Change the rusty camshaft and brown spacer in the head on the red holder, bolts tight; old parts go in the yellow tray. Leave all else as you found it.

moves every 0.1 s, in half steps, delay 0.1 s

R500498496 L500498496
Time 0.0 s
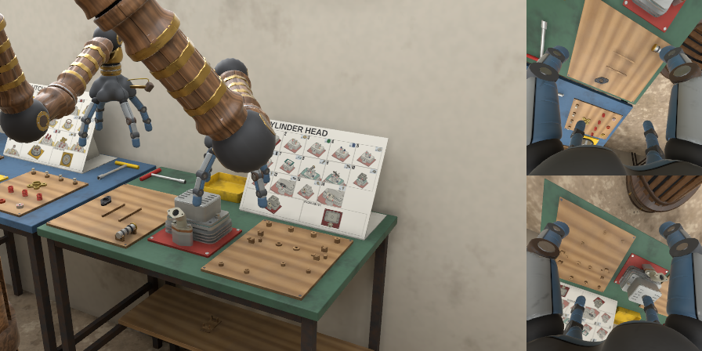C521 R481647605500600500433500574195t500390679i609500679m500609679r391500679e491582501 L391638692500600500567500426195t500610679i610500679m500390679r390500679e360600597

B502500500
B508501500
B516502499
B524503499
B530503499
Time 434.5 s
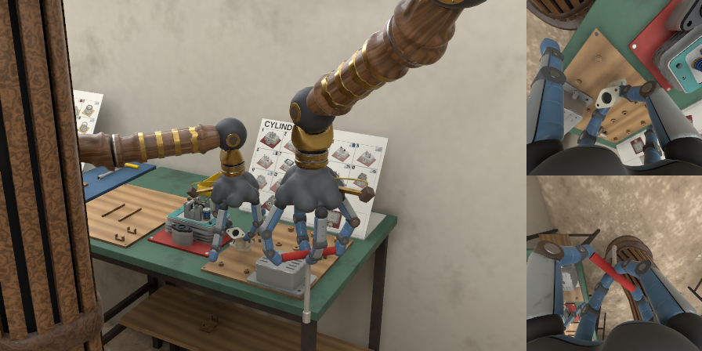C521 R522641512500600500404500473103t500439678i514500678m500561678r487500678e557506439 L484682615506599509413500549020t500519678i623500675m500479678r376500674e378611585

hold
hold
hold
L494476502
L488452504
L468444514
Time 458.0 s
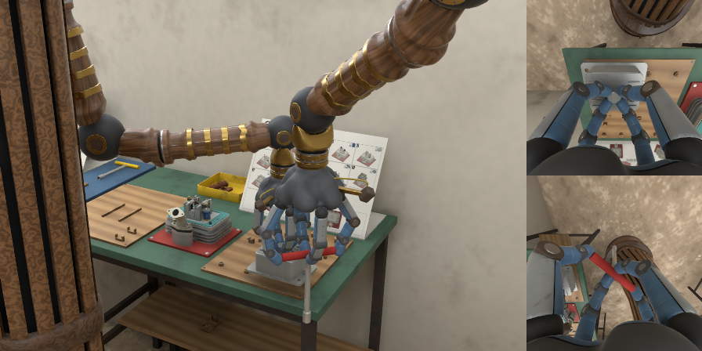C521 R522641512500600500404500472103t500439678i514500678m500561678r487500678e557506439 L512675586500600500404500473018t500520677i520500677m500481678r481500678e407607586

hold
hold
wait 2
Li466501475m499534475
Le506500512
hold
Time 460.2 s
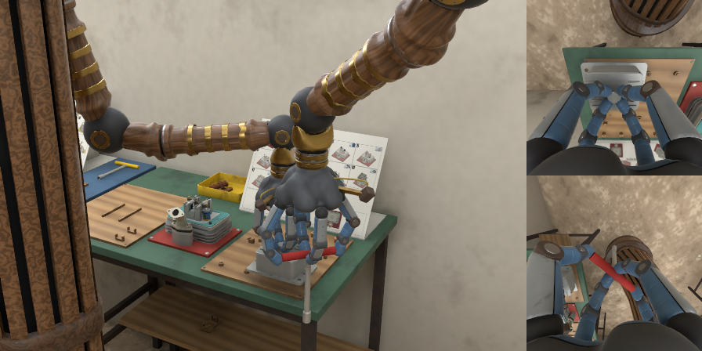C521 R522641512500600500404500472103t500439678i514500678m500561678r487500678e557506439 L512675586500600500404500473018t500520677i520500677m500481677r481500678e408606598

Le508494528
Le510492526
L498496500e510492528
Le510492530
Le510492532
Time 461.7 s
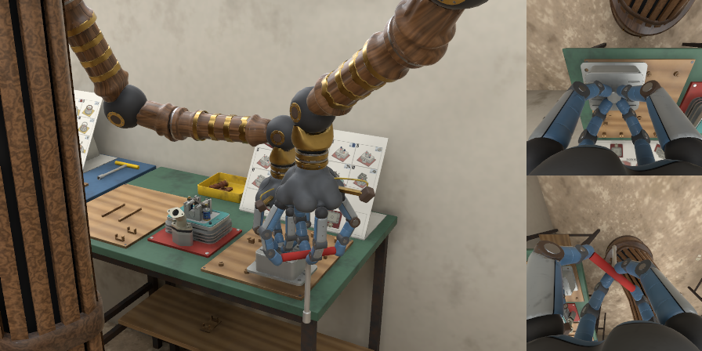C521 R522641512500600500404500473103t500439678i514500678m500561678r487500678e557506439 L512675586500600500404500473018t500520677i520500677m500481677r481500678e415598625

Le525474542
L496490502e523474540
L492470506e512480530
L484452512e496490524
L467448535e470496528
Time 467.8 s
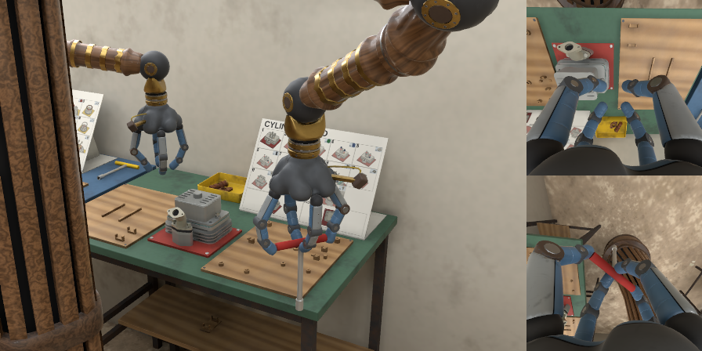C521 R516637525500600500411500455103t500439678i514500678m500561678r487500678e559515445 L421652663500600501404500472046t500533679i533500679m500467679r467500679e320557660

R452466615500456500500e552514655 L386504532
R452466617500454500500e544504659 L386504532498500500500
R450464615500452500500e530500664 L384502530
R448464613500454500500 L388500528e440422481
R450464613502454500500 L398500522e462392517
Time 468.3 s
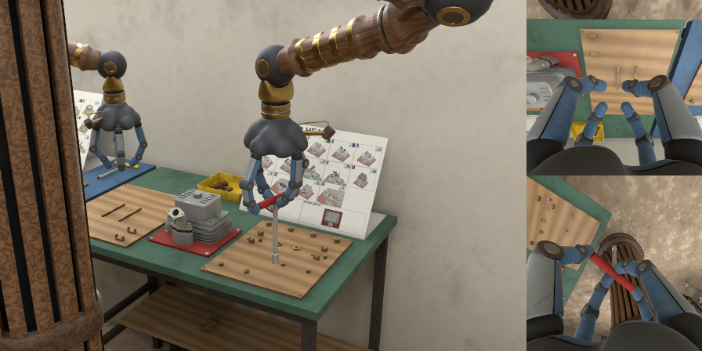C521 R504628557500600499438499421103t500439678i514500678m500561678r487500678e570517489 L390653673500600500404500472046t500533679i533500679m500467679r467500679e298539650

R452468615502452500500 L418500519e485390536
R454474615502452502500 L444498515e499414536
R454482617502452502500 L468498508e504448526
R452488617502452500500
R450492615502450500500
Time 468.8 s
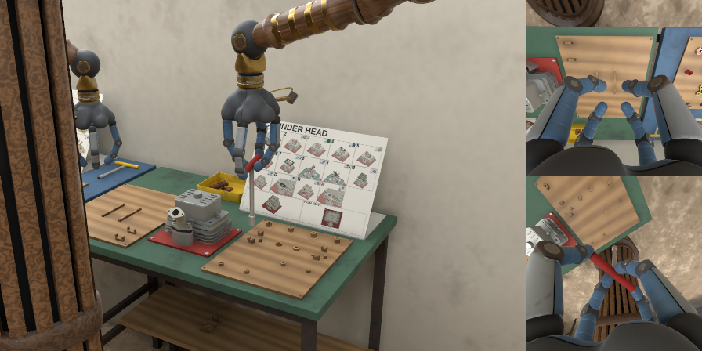C521 R491622591500600499481499402103t500439678i514500678m500561678r487500678e565513530 L377654677500600500404500472046t500533679i533500679m500467679r467500679e296520656

R450496615502450502500
R452498615502450502500
R454500615502450500500e438496605
R454500617504450500500e433496599 L500498496
R454500617504450500500e429502591
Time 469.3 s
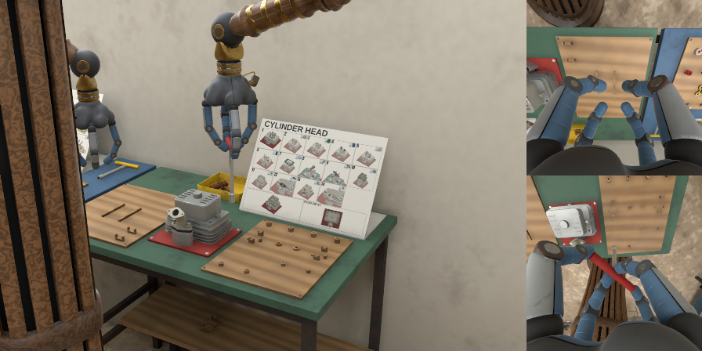C521 R477623624500600498530498404103t500439678i514500678m500561678r487500678e549512561 L377654677500600500404500472046t500533679i533500679m500467679r467500679e296520656

R458508605502456500500e427500583
R465522585502466500500e433502569
R477540558504478500500e449524545
R490558530504490500500e466542523
R498562510e478546508
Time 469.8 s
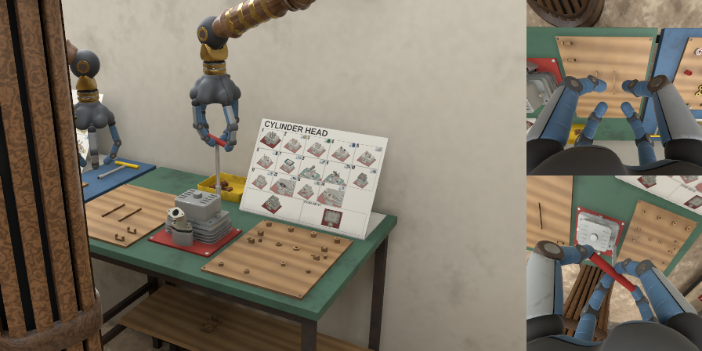C521 R468631646500600498556498417103t500439678i514500678m500561678r487500678e533516577 L377654677500600500404500472046t500533679i533500679m500467679r467500679e296520656

R502554502e484538504
R502536500e488522504
R500516498502500500500
hold
hold
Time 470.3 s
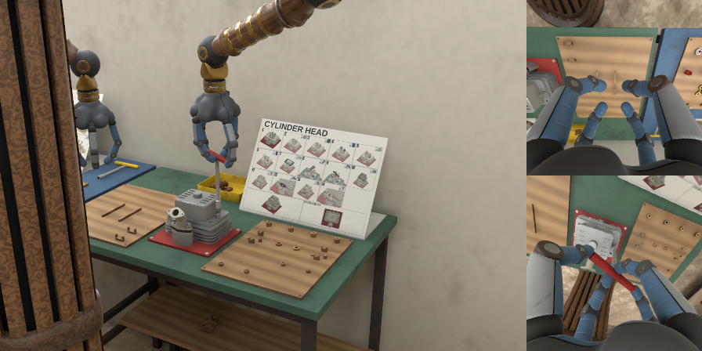C521 R468640647500600499556499417103t500439678i514500678m500561678r487500678e531521578 L377654677500600500404500472046t500533679i533500679m500467679r467500679e296520656

R502498496
hold
hold
hold
hold
hold
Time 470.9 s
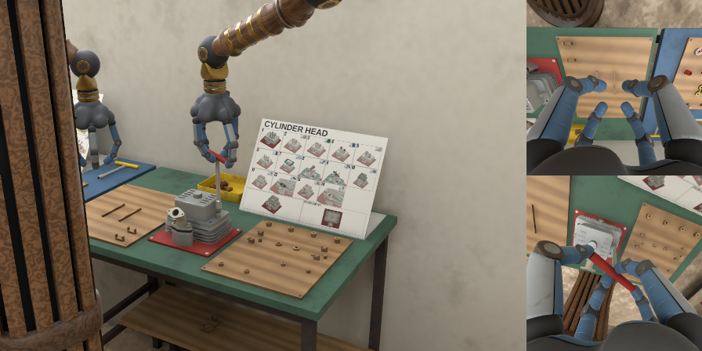C521 R469640647500600499555499417103t500439678i514500678m500561678r487500678e531521578 L377654677500600500404500472046t500533679i533500679m500467679r467500679e296520656

hold
R500498492 L502498496
R502496492 L502498494
R502496494
L500498496
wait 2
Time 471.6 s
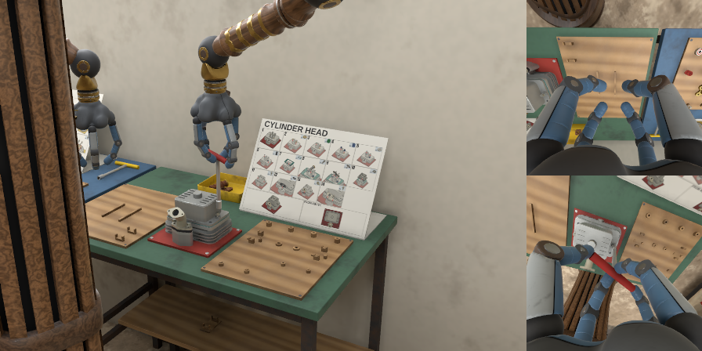C521 R469640646500600499555499417103t500439678i514500678m500561678r487500678e531521578 L377654676500600500404500472046t500533679i533500679m500467679r467500679e296520656

R496504496
R492516494
R494518494
R498514496
R500508498
hold
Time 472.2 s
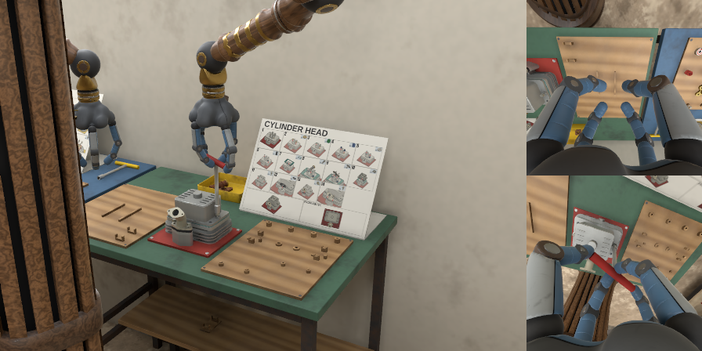C521 R468644646500600499555499417103t500439678i514500678m500561678r487500678e530524578 L377654677500600500404500472046t500533679i533500679m500467679r467500679e296520656

hold
R500496496502506500500
R500496496502540500500e500506498
R498498496502574502500
R498498496502590502500e500520494
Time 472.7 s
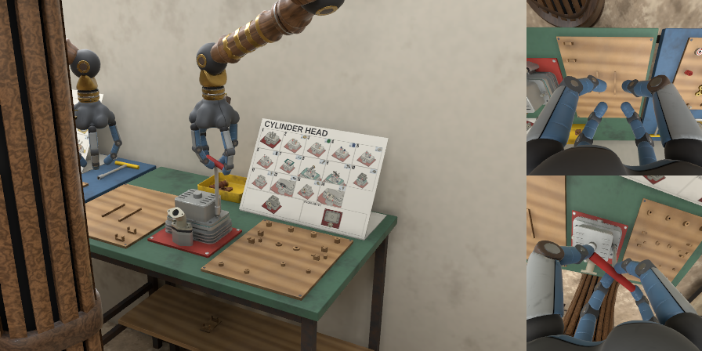C521 R468644646500600500537500407103t500439678i514500678m500561678r487500678e531526577 L377654676500600500404500472046t500533679i533500679m500467679r467500679e296520656

R500498496500594500500
R500498498500596500500e498522494
R498498498502596500500
R498498496500596500500e498524492
R500498496500596500500
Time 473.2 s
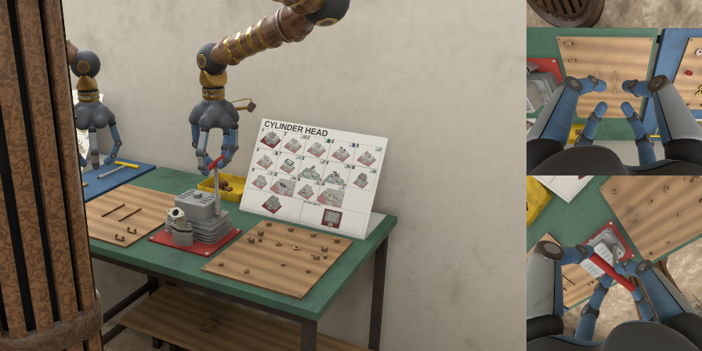C521 R467645646500600500449500414103t500439678i514500678m500561678r487500678e531532574 L377654677500600500404500472046t500533679i533500679m500467679r467500679e296520656

R500498498500596500500e496524492
R498498496500596500500
R498498496500596500500e496526492
R498498498500596502500
R500498498500596502500e494530490
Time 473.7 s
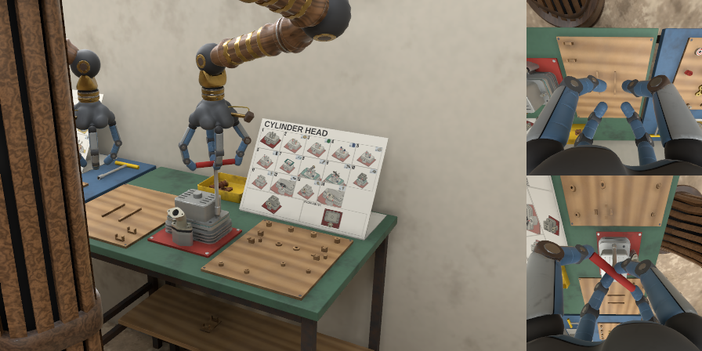C521 R468645646500600500400500490103t500439678i514500678m500561678r487500678e531539570 L377654676500600500404500472046t500533679i533500679m500467679r467500679e296520656

R500498498500596502500
R498498496500596502500e492530490
R498498496500594502500
R500498498502594502500
R500498498502596502500e492534486
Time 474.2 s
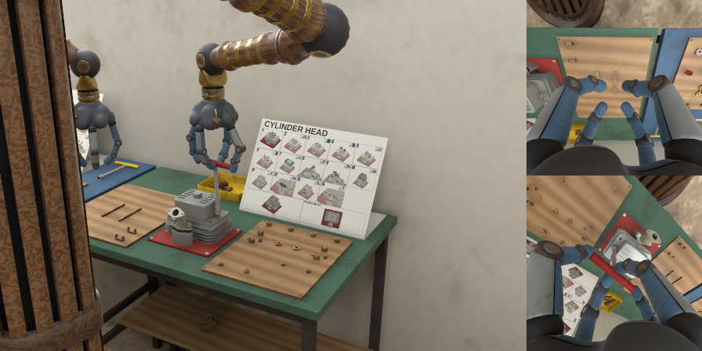C521 R468645646500600500432500574103t500439678i514500678m500561678r487500678e530548566 L377654676500600500404500472046t500533679i533500679m500467679r467500679e296520656

R500498498502596502500
R502498498502598500500
R500498496502600500500e486538484
R500498496502600502500
R500498496502600502500e482538484
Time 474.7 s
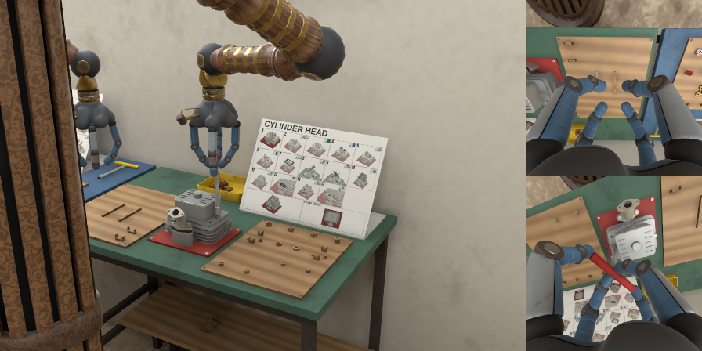C521 R468645646500600500521500598103t500439678i514500678m500561678r487500678e527559561 L377654676500600500404500472046t500533679i533500679m500467679r467500679e296520656

R500498496500600500500
R500498496500600500500e476538486
R500498496502600500500
R500498494500600500500e472538484
R500498494500602500500
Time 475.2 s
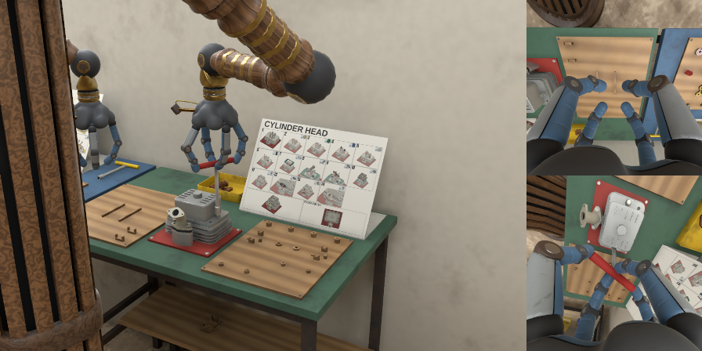C521 R468645646499600500593500538103t500439678i514500678m500562678r487500678e521570555 L377654677500600500404500472046t500533679i533500679m500467679r467500679e296520656

R498498496500602500500e468536488
R498498496500600500500
R498498496500590500500e468532490
R498496494500548500500
R498494496502504500500
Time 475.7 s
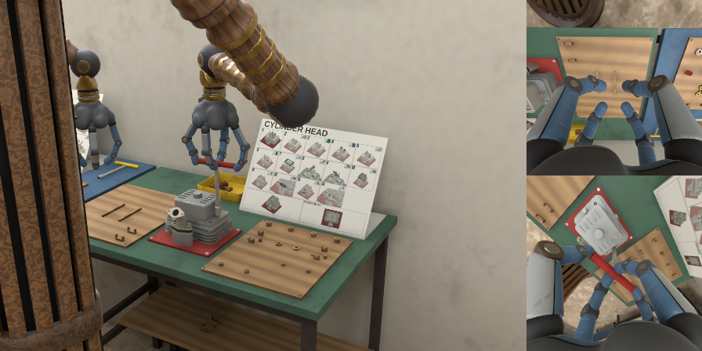C521 R468645646499600500587500451103t500439678i514500678m500561678r487500678e513579551 L377654676500600500404500472046t500533679i533500679m500467679r467500679e296520656

R500490498502490500500
R500486498500488500500
R498488498500454500500e516474516
R498492498500414500500e528460522
R502494498500398500500e532456524
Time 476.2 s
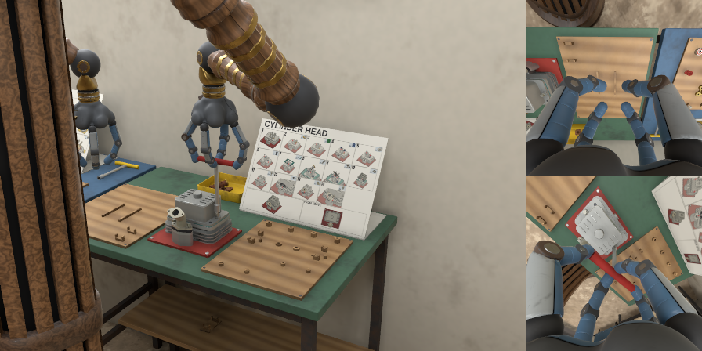C521 R468643646500600500597500476103t500439678i514500678m500561678r487500678e517574554 L377654676500600500404500472046t500533679i533500679m500467679r467500679e296520656

R502496498500396500500
R502496498500398500500e528456524
R502496498500400500500
R502496498500400502500e522456524
R500498498500400502500
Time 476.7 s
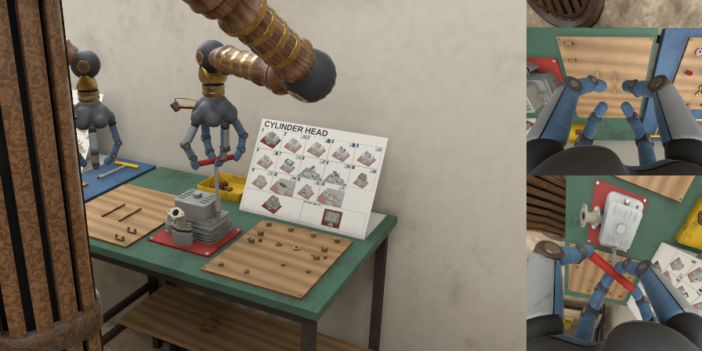C521 R468642646500600500573500569103t500439678i514500678m500561678r487500678e525562559 L377654677500600500404500472046t500533679i533500679m500467679r467500679e296520656

R500498498500402500500e514456524
R498496496500402500500
R498496498500400500500e510458524
R498498496500400500500
R500496498500402500500e506462522
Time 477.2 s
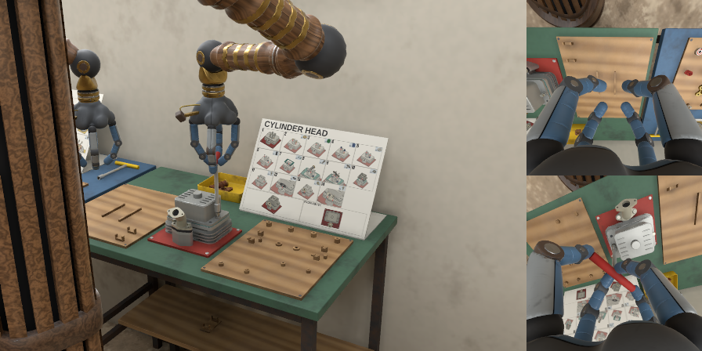C521 R468643646500600501485500599103t500439678i514500678m500561678r487500678e530551564 L377654676500600500404500472046t500533679i533500679m500467679r467500679e296520656

R500496498500402500500
R500496496500402500500e502464522
R498496496500404500500
R498496496500404500500e500466520
R500498496500404500500
